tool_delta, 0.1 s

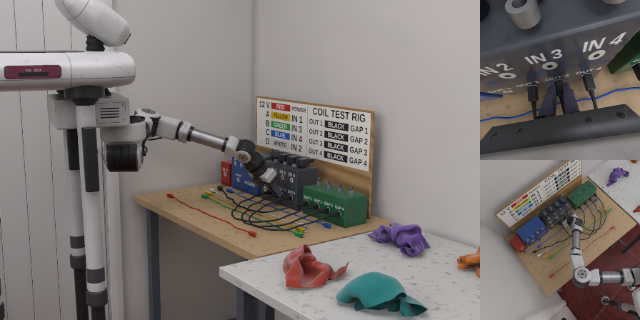R 138 563 2262, 54 77 35, 55 0 -83, 15. Base. Camera 617, 0 19 98, 100 0 0

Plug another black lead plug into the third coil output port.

R499499500500500500511 B500500500
